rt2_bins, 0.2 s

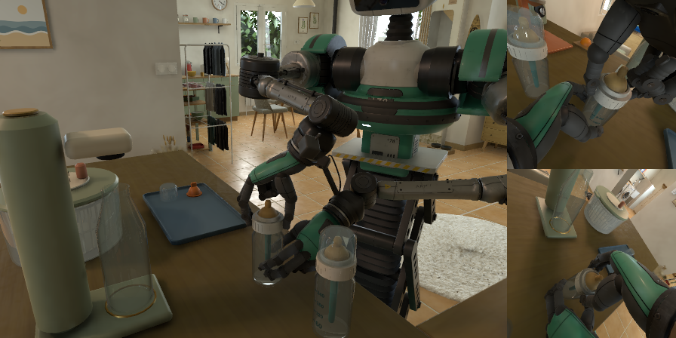R 534 -49 128, 0 0 -100, 30 -95 0, 51, tips 14 13 124, 24 79 125, 6 78 125, -10 42 56, -22 42 51. L 531 -42 48, 28 -74 -61, -92 -39 5, 53, tips 15 -13 124, 24 -81 125, 7 -81 126, -10 -43 56, -22 -42 51. Base. Camera 1021 283 429, -76 -57 -32, -60 80 -1

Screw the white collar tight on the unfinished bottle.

0 128 129 128 128 128 101 160 128 128 128 128 128 128 128 128 128 128 128 128 128 128 128 128 128 128 128 128 128 153 128 128 128 128 128 128 128 128 128 128 128 128 128 128 128 128 128 128
